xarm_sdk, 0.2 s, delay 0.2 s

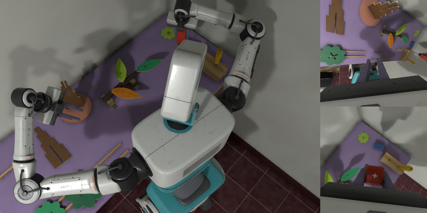R 489 -375 266, 18 -23 -96, -78 -62 0, 42. L 385 241 312, -10 -50 -86, 52 -76 39, 24. Base. Camera -269 353 1422, 38 -31 -87, -60 -80 2
right.set_servo_cartesian([488.9, -375.3, 265.6, 180.0, -17.0, -51.6])
right.set_gripper_position(278)
left.set_servo_cartesian([384.9, 241.0, 311.8, 155.8, 19.4, 25.7])
left.set_gripper_position(158)
base.move(0.0, 0.0, 0.0)

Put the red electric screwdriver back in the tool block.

right.set_servo_cartesian([450.2, -472.9, 248.5, 179.5, -18.7, -71.7])
right.set_gripper_position(210)
left.set_servo_cartesian([384.7, 241.1, 311.7, 155.9, 19.3, 25.7])
